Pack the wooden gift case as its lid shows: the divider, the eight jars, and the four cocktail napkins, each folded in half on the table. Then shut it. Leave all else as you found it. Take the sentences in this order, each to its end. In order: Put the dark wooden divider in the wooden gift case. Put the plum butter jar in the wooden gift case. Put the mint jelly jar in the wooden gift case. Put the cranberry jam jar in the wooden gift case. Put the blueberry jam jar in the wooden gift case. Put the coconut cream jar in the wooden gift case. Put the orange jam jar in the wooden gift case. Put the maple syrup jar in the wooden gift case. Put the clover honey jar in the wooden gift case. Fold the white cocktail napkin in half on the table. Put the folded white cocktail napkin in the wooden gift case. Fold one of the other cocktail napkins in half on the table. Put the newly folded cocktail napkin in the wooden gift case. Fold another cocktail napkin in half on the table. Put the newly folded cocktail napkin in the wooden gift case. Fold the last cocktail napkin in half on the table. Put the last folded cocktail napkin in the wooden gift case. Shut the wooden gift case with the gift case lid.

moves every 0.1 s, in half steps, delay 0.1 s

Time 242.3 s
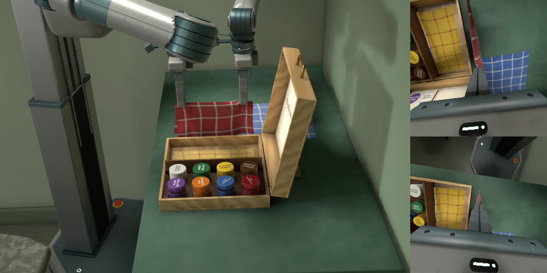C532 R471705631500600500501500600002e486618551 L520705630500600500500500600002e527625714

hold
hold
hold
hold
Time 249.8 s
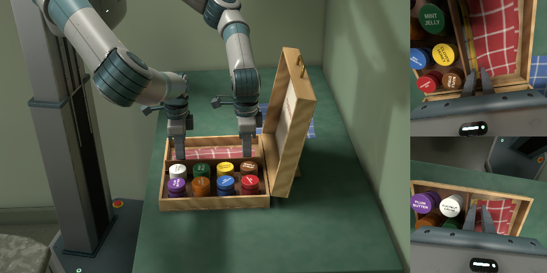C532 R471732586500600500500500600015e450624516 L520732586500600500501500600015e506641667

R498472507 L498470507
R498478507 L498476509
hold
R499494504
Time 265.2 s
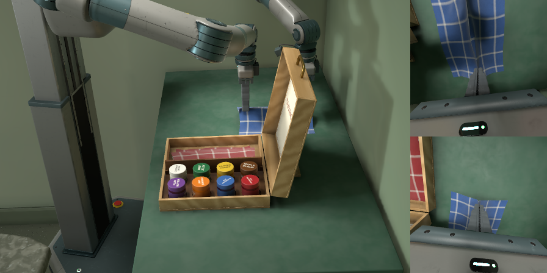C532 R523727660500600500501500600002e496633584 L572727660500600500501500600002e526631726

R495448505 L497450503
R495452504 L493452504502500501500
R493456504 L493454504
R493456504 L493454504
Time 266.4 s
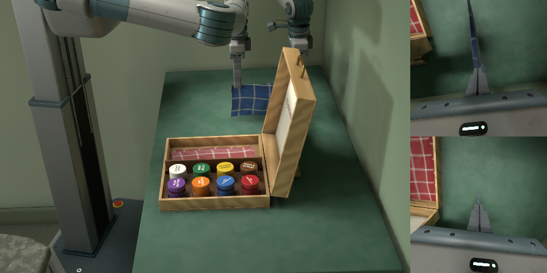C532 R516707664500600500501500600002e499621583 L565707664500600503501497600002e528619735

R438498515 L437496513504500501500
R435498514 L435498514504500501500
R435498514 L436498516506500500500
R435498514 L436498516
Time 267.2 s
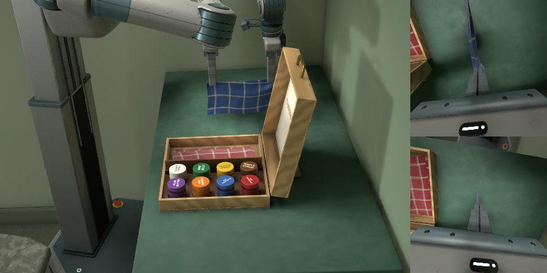C532 R495707670500600500501500600002e499624586 L544706669501600508500492600002e527619744

R436498516 L436498516506500500500
R435498514 L435498514
R437502511 L437500511504500501500
R440504507 L440504507
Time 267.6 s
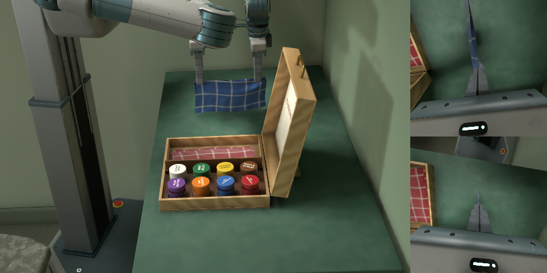C532 R484707673500600500501500600002e499626590 L533706672501599511500489599002e526619746

R442506502 L442506502504500501500
R446504500 L444506501
R458506499 L458506499502500501500
R472508497 L472506497e502502491
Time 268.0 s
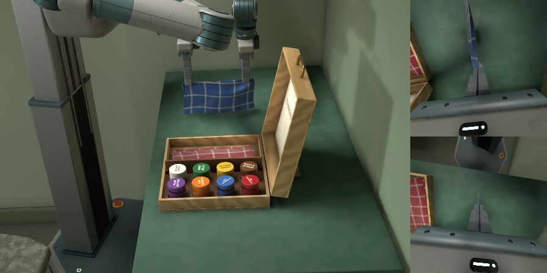C532 R475708673500600500501500600002e498629593 L523708673501599513500487599002e526621747

R482508497 L484508496
R487508497 L488508495
hold
hold
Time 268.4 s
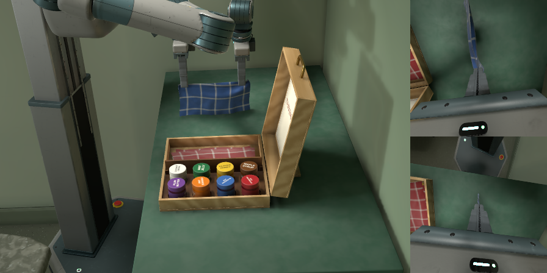C532 R472709673500600500501500600002e498631594 L521709673500599514500486599002e526622746

hold
hold
hold
hold
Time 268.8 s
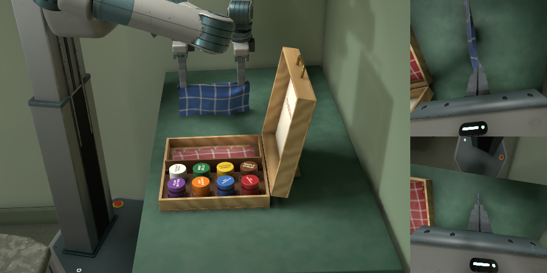C532 R471710673500600500501500600002e498631594 L520709673500599513500487599002e526622745

L497498497
hold
hold
hold
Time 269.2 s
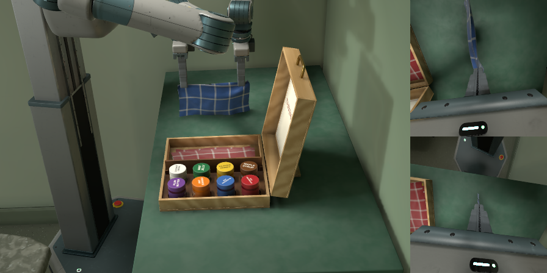C532 R471710673500600500501500600002e498631594 L520709672500599513500487599002e526622745

hold
hold
hold
hold
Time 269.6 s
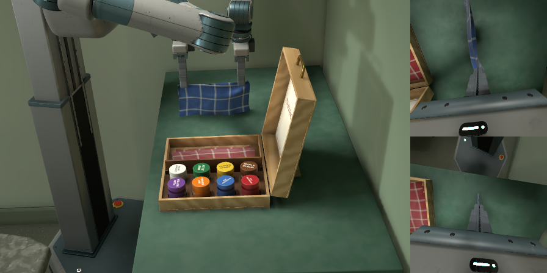C532 R471710673500600500501500600002e498631594 L520709672500599513500487599002e526622745

hold
hold
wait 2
R497502488 L499498488
R496504478 L498500480
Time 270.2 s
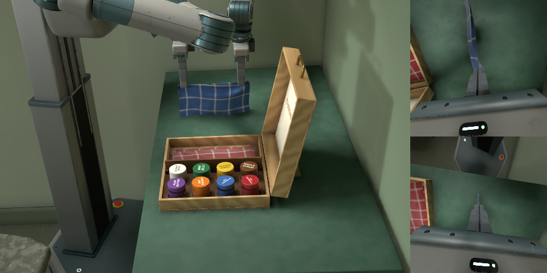C532 R471710673500600500501500600002e498631594 L520709672500599513500487599002e526622745

R498504469 L498502471
R498504469 L498504469498500499500
R498504469 L496504470
R496504470 L496506470
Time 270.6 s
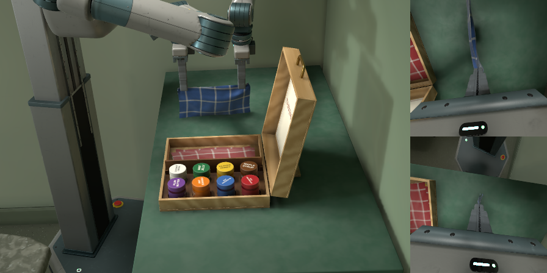C532 R471710668500600500501500600002e497631590 L520710668500599513500487599002e527623741

R498506469 L496506470496500501500
R497508468 L497508468496500499500
R497510468 L499510467494500500500
R497510466 L499510465494500500500
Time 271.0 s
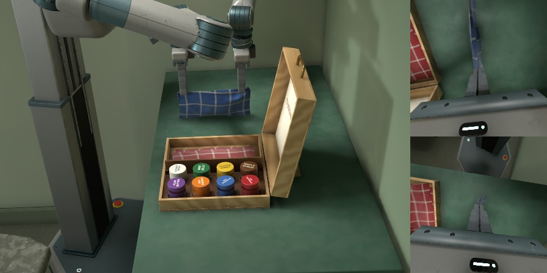C532 R471712663500600500501500600002e496631584 L520712662500599511500489599002e527625738

R497512466 L499510465494500500500
R497512466 L497512466494500500500
R497518466 L497518466
R499524465 L497524466496500499500
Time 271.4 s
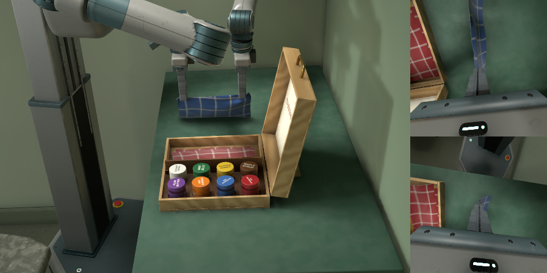C532 R471714657500600500501500600002e495632578 L520714657500600507500493600002e526627734

R498528463 L498526463496500499500
R498530463 L499528465494500500500
R496530464 L498528463e496516472
R497530466 L497530466496502499500
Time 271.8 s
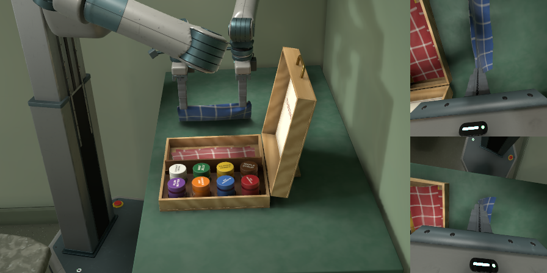C532 R471719651499600500501500600002e492634572 L520719650499600505500495600002e526631730

R499528465 L499530465495500497500
R499528465 L499530465495500497500
R498526469 L498526469496500499500
R497526474 L497524474
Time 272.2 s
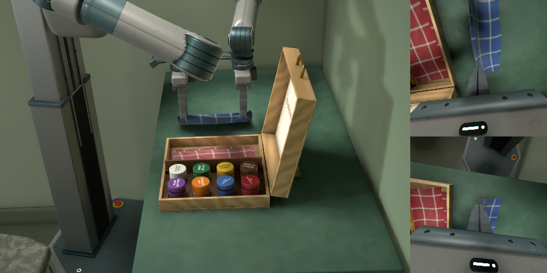C532 R471725645499600500501500600002e489636566 L520725644500600502500498600002e525634725

R498524478 L498522478
R498522480 L498522480498500499500
R498522480 L498522480
R498522478 L498522480
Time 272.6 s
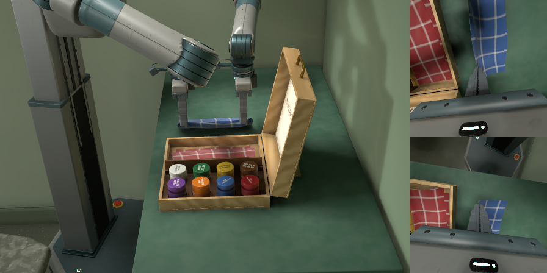C532 R471729641500600500501500600002e486637562 L520729640500600501501499600002e524638721

R498522478 L498522480498500501500
R498522480499500498500 L498522480
R499522482 L497520482
R498520484 L497520482498500499500
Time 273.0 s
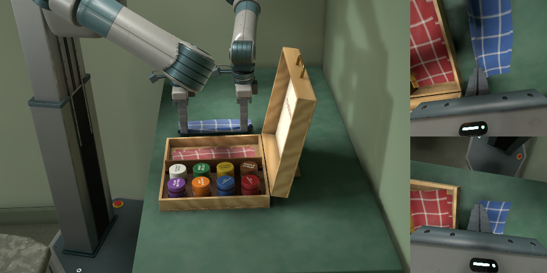C532 R471733637500600500501500600002e484639558 L520733636500600500501500600002e522641718

R498518484 L498518484
R496516487 L498516486
R497512490 L500510492
hold
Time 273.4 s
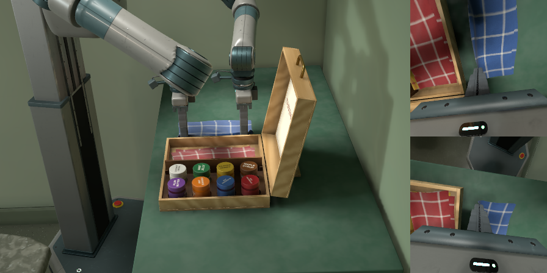C532 R471737634500600500501500600002e482640556 L520737633500600500501500600002e521643715

L498500501
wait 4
R501498502
hold
hold
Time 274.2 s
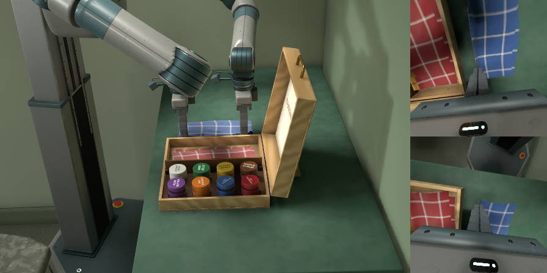C532 R471737634500600500501500600002e481641555 L520737633500600500501500600002e521643714

R499498502
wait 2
R498500499500500500510 L499500498500500500510
R499500496500500500514 L499500496500500500514
R498500494 L498500492
